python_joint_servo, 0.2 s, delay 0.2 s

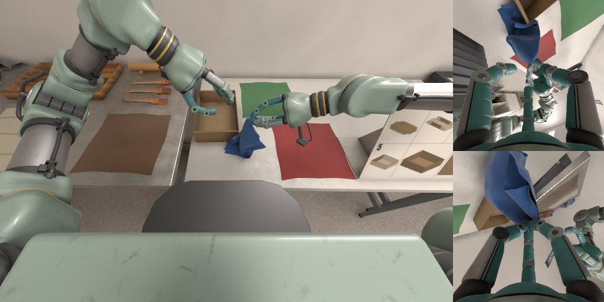R joints 111 60 -118 130 110 -22 -35, 430 -94 975, 25 80 -54, -26 60 76, 1, tips 0 -7 148, 8 5 149, -8 5 149. L joints 80 31 -49 120 -117 106 53, 419 15 1052, 7 -61 -79, 100 0 9, 46, tips 0 31 147, 27 -15 146, -27 -16 147. Torso joints 290. Base. Head 0 57. Camera 95 -1 1312, 54 0 -84, 0 -100 0
right.servo_j([1.931, 1.050, -2.065, 2.277, 1.917, -0.387, -0.612])
right.gripper.move(0.001)
right.move_thumb(0.000, -0.007, 0.148)
right.move_index(0.008, 0.005, 0.149)
right.move_middle(-0.008, 0.005, 0.149)
left.servo_j([1.389, 0.536, -0.856, 2.088, -2.034, 1.848, 0.917])
left.gripper.move(0.046)
left.move_thumb(0.000, 0.031, 0.147)
left.move_index(0.027, -0.015, 0.146)
left.move_middle(-0.027, -0.016, 0.147)
torso.move(0.290)
base.move(0.000, 0.000, 0.000)
head.move(-0.001, 0.994)

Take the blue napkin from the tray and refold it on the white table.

right.gripper.move(0.013)
right.move_thumb(0.000, 0.011, 0.139)
right.move_index(-0.014, -0.008, 0.134)
right.move_middle(0.015, -0.008, 0.134)
left.servo_j([1.408, 0.592, -0.811, 2.081, -1.955, 1.839, 0.762])
left.move_middle(-0.026, -0.016, 0.147)
